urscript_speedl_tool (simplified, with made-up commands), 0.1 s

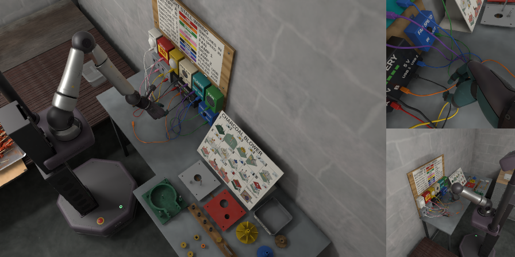R -137 1552 1019, 29 74 60, 66 30 -69, 10, tips 15 29 124, 16 64 125, 6 44 74, -10 41 65, -21 39 58. Base. Camera 1634, 1 87 50, 100 -1 0

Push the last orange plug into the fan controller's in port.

speedl(in_tool([-0.098, -0.009, -0.073, 0.22, -0.15, -0.71]), a=5)
rq_move(230)
set_thumb([0.000, 0.000, 0.000])
set_index([0.000, 0.000, 0.000])
set_middle([0.000, 0.000, 0.000])
set_ring([0.000, 0.000, 0.000])
set_little([0.000, 0.000, 0.000])
set_base([0.000, 0.000, 0.00])
